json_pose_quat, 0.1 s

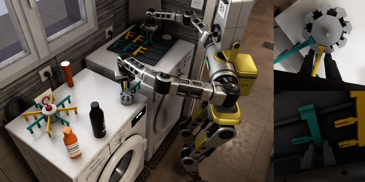R 443 -594 973, -1 0 -100, 89 -46 -1, 16. L 557 2 983, 0 0 -100, 96 29 0, 24. Base. Camera 401 1005 1915, 6 -72 -69, -100 -9 0
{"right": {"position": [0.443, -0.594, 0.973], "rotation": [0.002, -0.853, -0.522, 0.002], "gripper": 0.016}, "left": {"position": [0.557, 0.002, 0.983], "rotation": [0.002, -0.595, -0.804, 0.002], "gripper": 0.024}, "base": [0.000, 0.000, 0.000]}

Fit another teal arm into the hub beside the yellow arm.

{"right": {"position": [0.443, -0.590, 0.999], "rotation": [-0.003, -0.847, -0.531, -0.003], "gripper": 0.000}, "left": {"position": [0.556, 0.000, 1.008], "rotation": [0.003, -0.594, -0.805, 0.003]}}
